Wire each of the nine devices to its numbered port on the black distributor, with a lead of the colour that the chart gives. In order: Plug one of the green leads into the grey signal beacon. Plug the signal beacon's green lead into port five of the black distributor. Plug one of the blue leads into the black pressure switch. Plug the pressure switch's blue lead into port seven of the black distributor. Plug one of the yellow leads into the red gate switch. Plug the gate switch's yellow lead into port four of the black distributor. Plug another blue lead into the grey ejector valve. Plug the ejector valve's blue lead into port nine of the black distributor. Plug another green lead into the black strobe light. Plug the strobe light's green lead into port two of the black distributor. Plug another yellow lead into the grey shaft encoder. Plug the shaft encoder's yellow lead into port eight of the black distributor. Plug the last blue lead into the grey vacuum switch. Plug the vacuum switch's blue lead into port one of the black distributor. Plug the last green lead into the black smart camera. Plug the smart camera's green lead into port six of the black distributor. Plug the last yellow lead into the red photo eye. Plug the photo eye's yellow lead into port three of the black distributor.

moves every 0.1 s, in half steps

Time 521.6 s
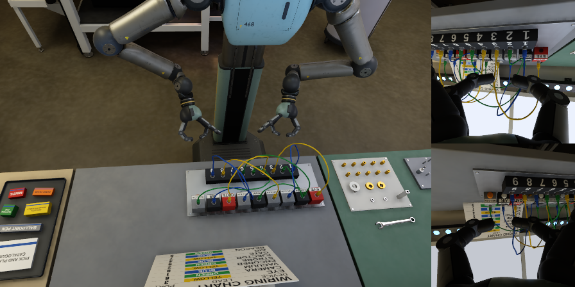C556 R494731413526559424595500533025t500478629i523603629m500520630r477600632e415647458 L587730421487559420599500485024t500522629i523398629m500480630r477398629e667675475

hold
hold
hold
hold
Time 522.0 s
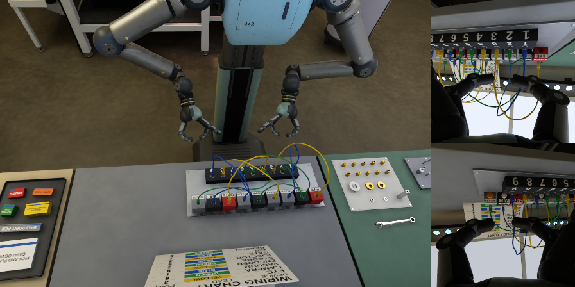C556 R494731413526559424595500533025t500478629i523603629m500520630r477600632e415647458 L587730421487559420599500485024t500522629i523398629m500480630r477398629e667675475

hold
hold
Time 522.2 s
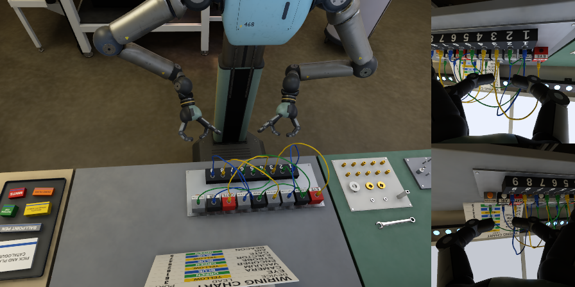C556 R494731413526559424595500533025t500478629i523603629m500520630r477600632e415647458 L587730421487559420599500485024t500522629i523398629m500480630r477398629e667675475

hold
hold
R500498502
done
